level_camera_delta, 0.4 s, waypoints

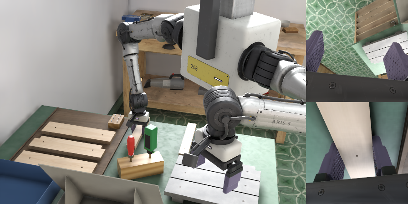R -53 1068 1574, 0 100 0, -97 0 25, 43. L 149 567 667, 0 100 0, -60 0 80, 94. Base. Camera 1088, 1 50 87, 100 -2 0

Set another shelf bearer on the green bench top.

R501500500500500500527 L500500500 B500500500
